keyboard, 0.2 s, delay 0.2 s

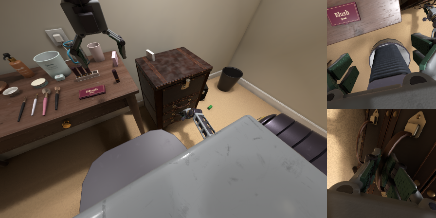R 182 860 609, -28 79 54, -37 -61 70, 14. L -201 194 364, 0 100 0, 88 0 48, 112. Camera 1151, 0 79 61, 100 0 0

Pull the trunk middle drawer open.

R> d4 s7 x14
